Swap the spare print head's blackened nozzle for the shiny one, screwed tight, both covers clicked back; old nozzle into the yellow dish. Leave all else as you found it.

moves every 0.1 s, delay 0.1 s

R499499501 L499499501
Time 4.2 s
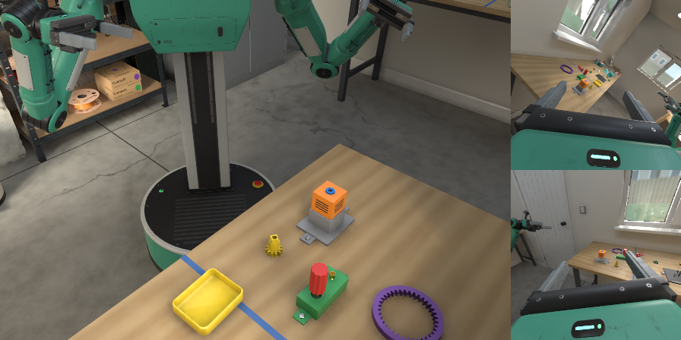C539 R427581458593507465467484407110e347655516 L573586497466507406414458528110e562654600

B502500504
B507499515
B514498530
B520497544
L500500499 B526497556
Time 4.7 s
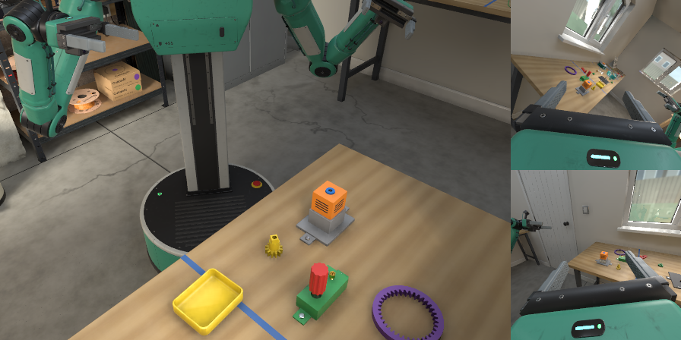C539 R436581452596507473474484405110e351655503 L579586501474507404412458521110e559654604

B530497565
B533497572
B534497575
B534498575
B533498572
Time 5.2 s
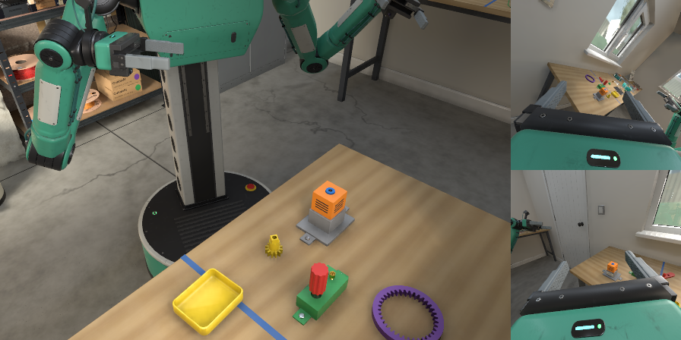C539 R469581434600507498499484401110e374655462 L594586519499507400409458498110e550654613

R500499502 B530497565
B525497554
B519498542
B512499528
B505499513
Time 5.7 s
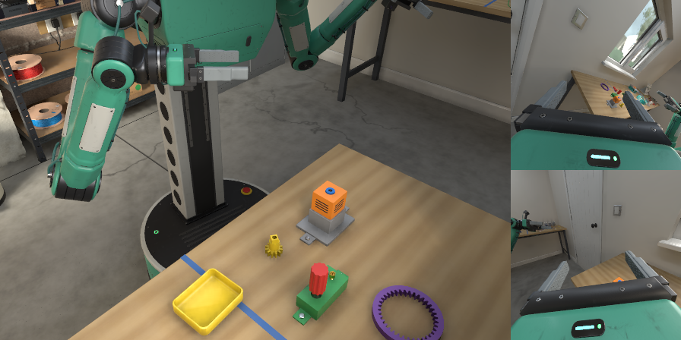C539 R494581428599508515516484403110e394655440 L603586533516507402411458482110e542654617

R498499502
hold
hold
hold
hold
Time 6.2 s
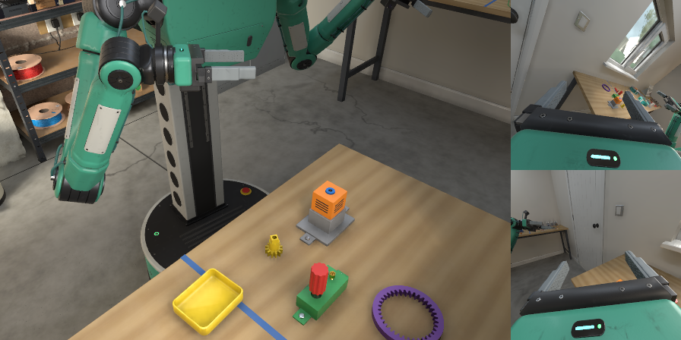C539 R495581428598508516518484403110e397655437 L603586534518507402411458481110e541654618

hold
hold
R500504492507501506460 L506506493503499500464
R502509482515502512460 L515514483506499501500
R504514472523505518460 L523521472508498502500
R505518466528507522462 L526526465510498502500
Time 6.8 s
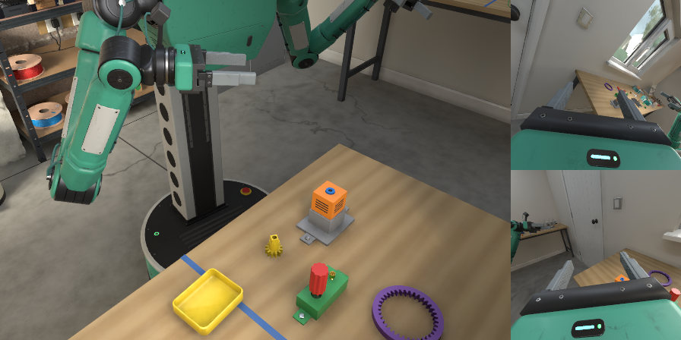C539 R496584423597517516517500401069e395650431 L607590529519512402412458478074e547651619

R504519463530510524500e499471467 L525527461511497501500
R503519462530513525500e503471468 L522527458512497501500
R503519462529516525500e505470470 L518525455511497501500
R503519462528518525500e507470472 L514523453510497501500
R503518463526520524500e511472474 L509521451510497501500
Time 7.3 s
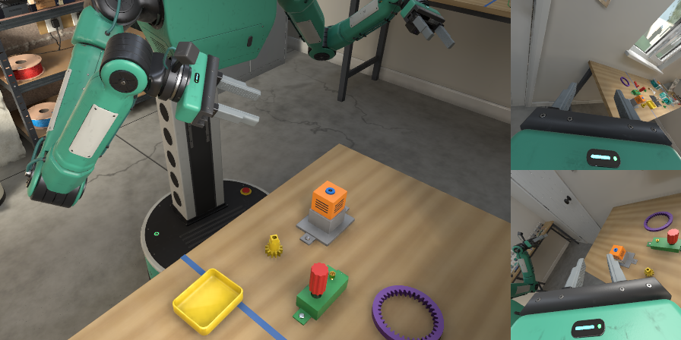C539 R499594403585550514484551416042e396635415 L619604507522531408414461466074e566643618

R502518463525522524500e514474476 L505519449509497501500
R502518463523524523500e517476479 L500517449508497501500
R502518462522526523500 L496515448507498501500e535495460
R502517463520528523500e514469479 L491513448507498501500e530500452
R502517463518529523500e507460477 L488512448507498501500e525504446
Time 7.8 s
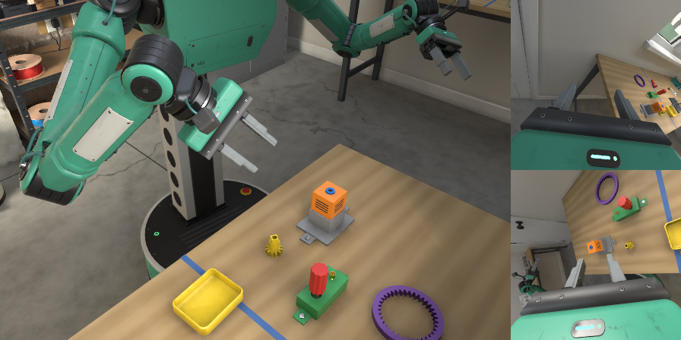C539 R501603385565575511436562455042e403624406 L621614483525544414417465457074e583638606

R501516462515531522500e506456478 L483511449507498501500e518507441
R500516462513532522500e511458481 L479510449507498501500
R500516462510534522500e518460483 L474509451507498501500
R501516462508534521500e523464486 L471508454507498500500
R502515464505534520500e528465488 L467507457506498500500
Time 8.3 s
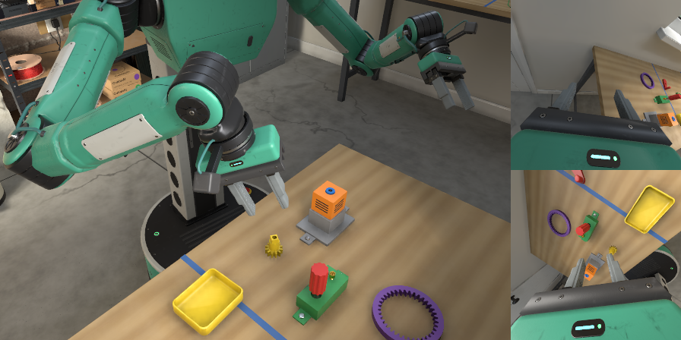C539 R503614363529595505406528521042e411600394 L612621454528557423419470449074e592643570

R501513466503533519500e530468491 L464506459506498501500
R500510472501527515500e529479495 L460505463506498501500
R500508479500521511500e526489498 L457504465506498501500
R500505488499514507500 L455502467506498500500
R500502493499508505500 L455502468506498500500e497487453
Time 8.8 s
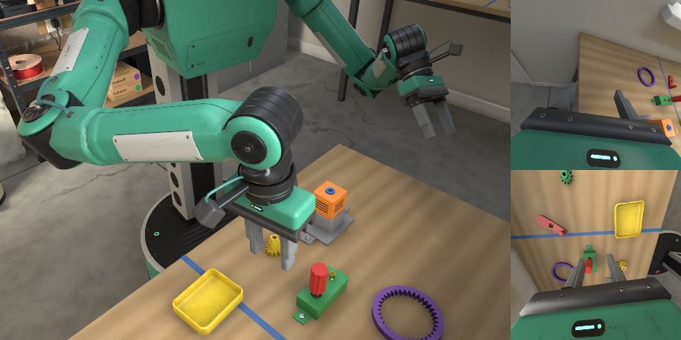C539 R504621348503600501424501565042e424589391 L593625433530565431422475442074e586645541

R500500498499503502500 L453502471507498500500e508474457
L454502474507498501500e512467458
L451502476507497501500e508465455
L451502478507497501500e503464454
L449502481508497501500e498462452
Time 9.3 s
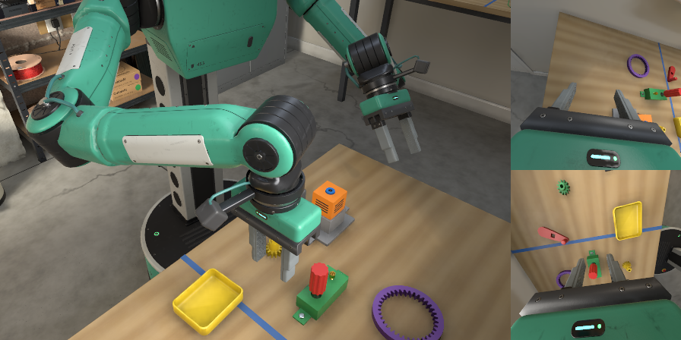C539 R504621346500600500427500568042e425589391 L568626418534574441425483436074e590629518

L448501483509497501500e493460452
R500498501 L447501486509497500500e488459452
L447500489509497500500e483458454
L448501492509497501500e480458457
L453499494508497501500e478460462
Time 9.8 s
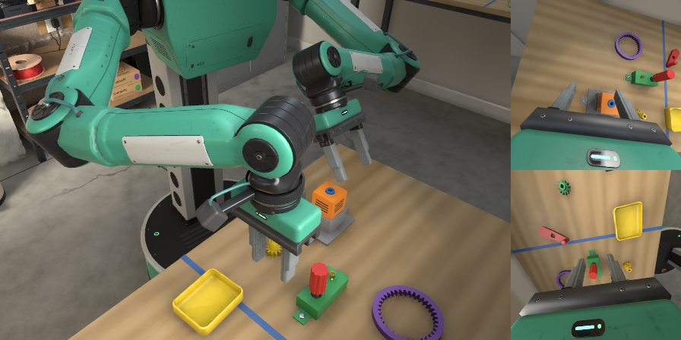C539 R504621346500600500427500568042e425589391 L541628409537582456430493429074e583607493

L463500497507498500500e481467471
L473499498505499500500e486473480
L484499500e491483488
L492499501501499501500e496489494
hold
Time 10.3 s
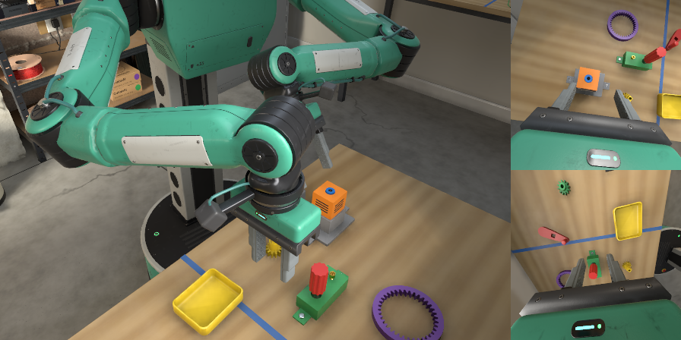C539 R504621346500600500427500568042e425589391 L526628407538586465432500427074e577595483

hold
L500499501
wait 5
R500498503 L500498503
hold
hold
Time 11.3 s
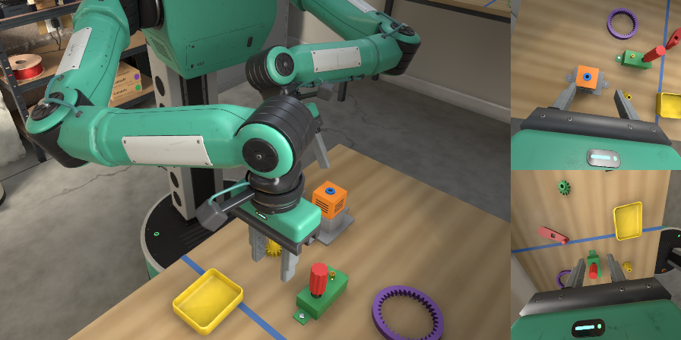C539 R504621347500600500427500568042e425589391 L526628407538586466432500426074e577594483

R501498502
hold
L502500501
L509505499500501500500e506496503
L518512497e513491507
L524521496e515496510
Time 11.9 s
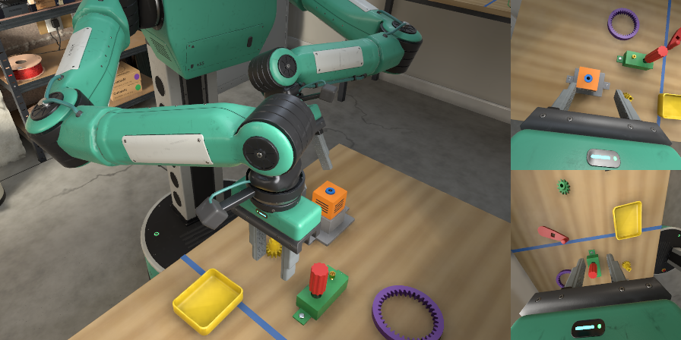C539 R504621347500600500427500568042e425589391 L529631406537586465432500427074e579592484

L525529495
L517528497500501500500
L507522499
L501513501
L500507502
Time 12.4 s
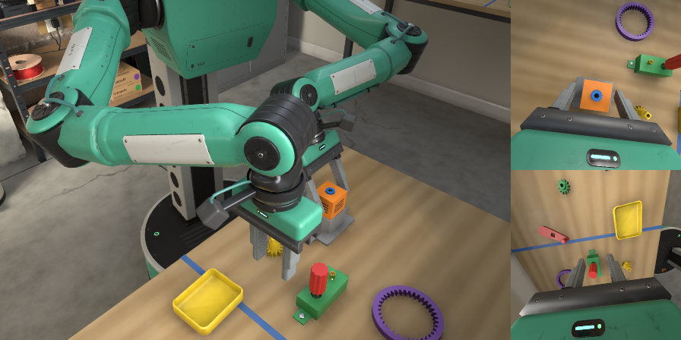C539 R504621347500600500427500568042e425589391 L537643404537586465431500427074e582596488

hold
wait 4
L500499501500500500460
L500499501500500500460
L500499501500500500460
hold
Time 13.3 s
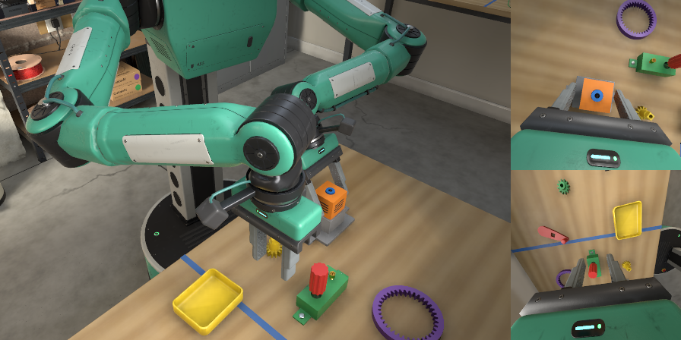C539 R504621347500600500427500568042e425589391 L536644404537586465431500427074e582597488

hold
L501499502500500500460
L501499502500500500490
L501499502500500500490
L501496502500500500490
L501488502
L501476502
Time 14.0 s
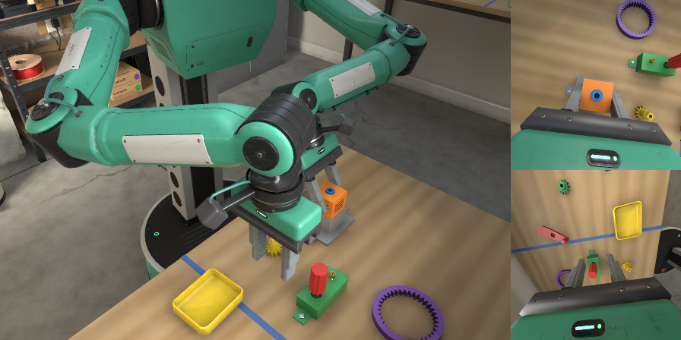C539 R504621347500600500427500568042e425589391 L536644404537586465431500427047e582597488

L500460502
L506459504
L519464507
L533475513
L543488517
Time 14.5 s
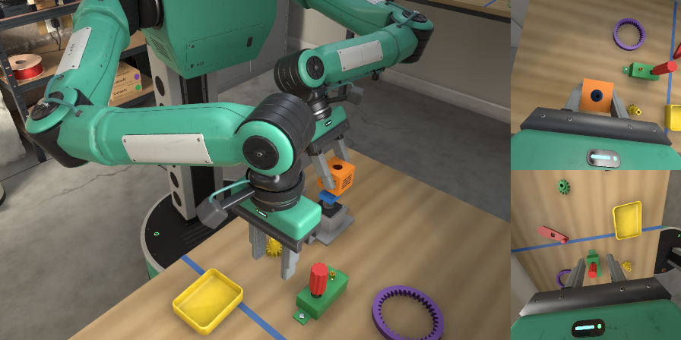C539 R504621347500600500427500568042e425589391 L541627406537586465431501428047e589588491

L548501519
L547512518
R499499501 L539524515
L525537510
L513546506
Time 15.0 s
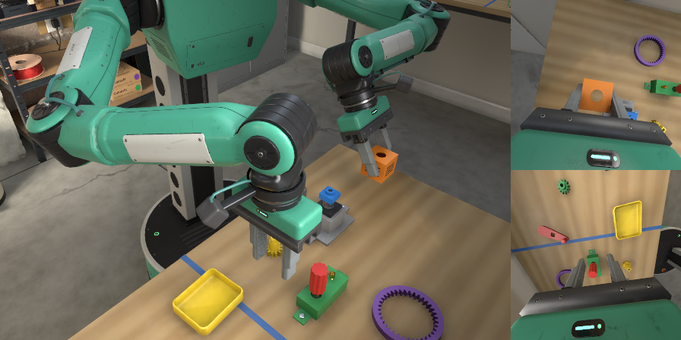C539 R504621347500600500427500568042e425589391 L563632414537586465431500428047e601592507

L505547503
L501540501
L500531501
L500519501
L499511502
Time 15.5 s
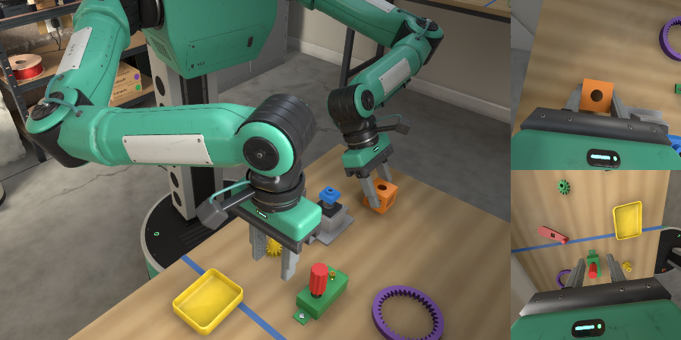C539 R504621347500600500427500568042e425589391 L566653415537586466431501427047e600602509

L499504501
L500501501
hold
hold
L500499501500500500527
hold
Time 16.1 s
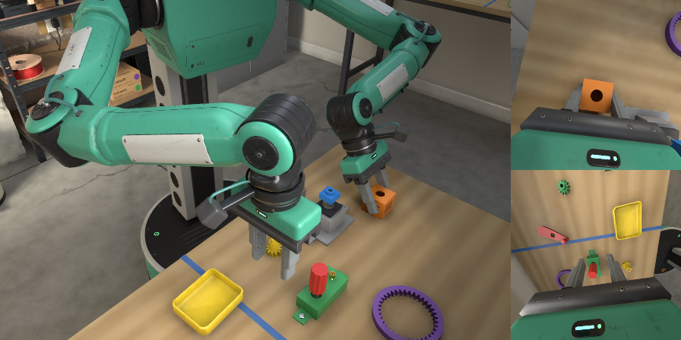C539 R504621347500600500427500568042e425589391 L566655415537586465431500427047e600602509

hold
hold
L500494501
L500483501
L499469501e504483497
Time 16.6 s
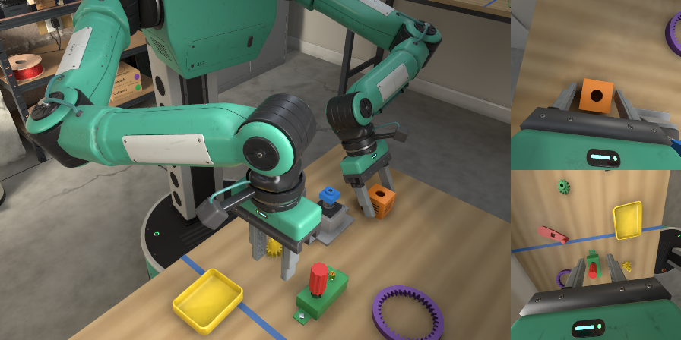C539 R504621347500600500427500568042e425589391 L566654415537586465431500427074e600601509

L498457501
L493451499
L482454495
L469463491
L459476487
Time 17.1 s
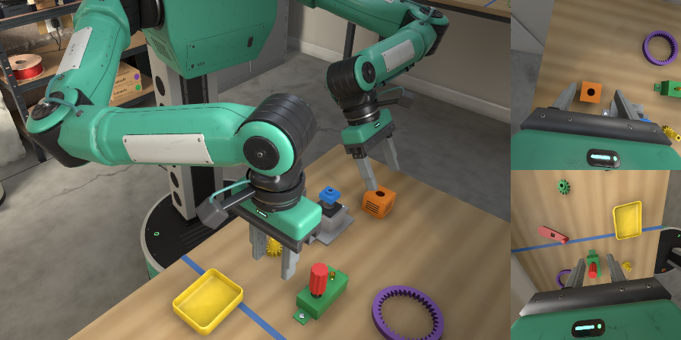C539 R504621347500600500427500568042e425589391 L562634414537586465431500428074e600592505

L452486484
L450493484
L457503487499500500476
L473521492
L488532497
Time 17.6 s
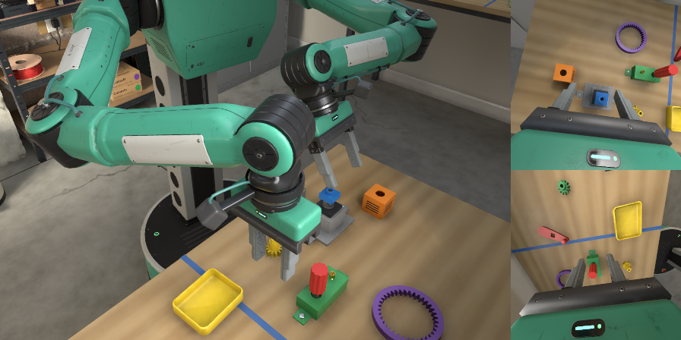C539 R503621347500600500427500568042e425589391 L538629405537586465431500427055e584591488

L497529501500500501500
L500519502
L500510501
L500504501
hold
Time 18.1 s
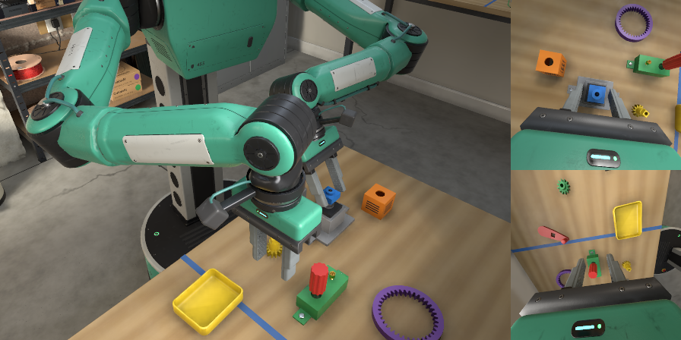C539 R504621347500600500427500568042e425589391 L536640405537586465431500427050e582596488

hold
hold
L500499501
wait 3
L500499502500500500460
L500499502500500500460
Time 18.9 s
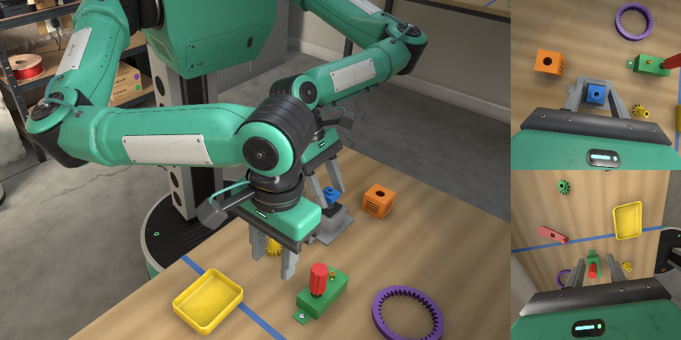C539 R504621347500600500427500568042e425589391 L536641405537586465431500427044e582596488

L500499501500500500460
L501499502500500500490
R505500505e505498500 L501495501500500500490
R515503510e510492499 L501488502500500500490
R527506517500501500500e519494500 L502475504
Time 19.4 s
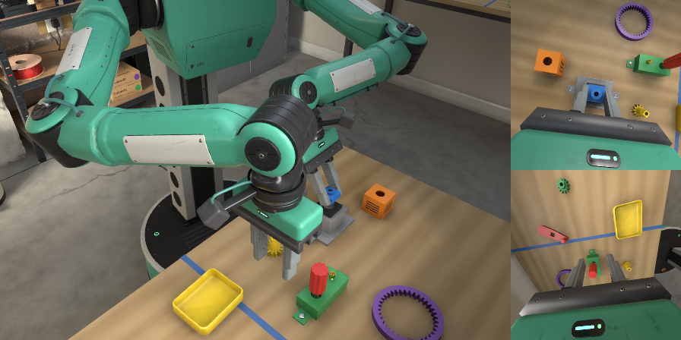C539 R506622348500600500427500568042e426588391 L536639405537586465431500427029e583595488

R537509522 L504465508
R538510522 L509469519
R531508518 L515489534
R521504513 L521507546
R512502509 L523514550e533508537
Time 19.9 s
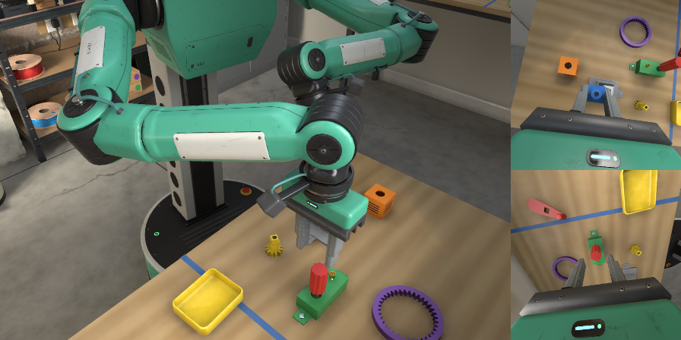C539 R522626357500600500427500569042e438589393 L542630417536586465431500428029e592592496

R505500505 L524515551
L523516551
L523516550
R500499501 L523515549
L520513544
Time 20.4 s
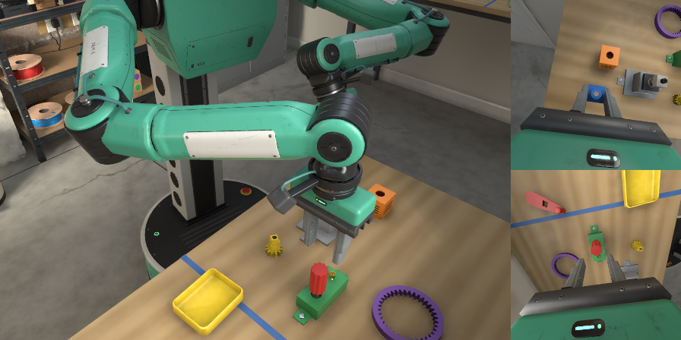C539 R524627358500600500427500569042e439589393 L552638441536586465431500428029e604596513

L515510534
L510507524
L506504514
L503502507
hold
